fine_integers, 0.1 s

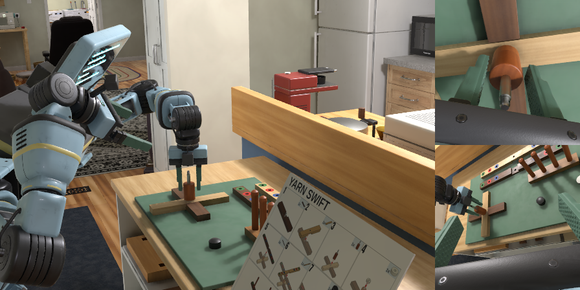R 397 -198 366, 60 63 -50, 48 -78 -41, 110. L 455 231 77, -1 0 -100, 100 7 -1, 43. Base. Camera 664 -1414 682, -7 96 -28, 100 6 -3
39738,-19802,36604,-22610,-3690,-10557,11000,45482,23078,7673,-21350,-22988,73,4289,0,0,0

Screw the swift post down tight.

39735,-19801,36610,-22610,-3689,-10558,11000,45385,22918,7673,-21365,-22975,73,3958,2,-13,1
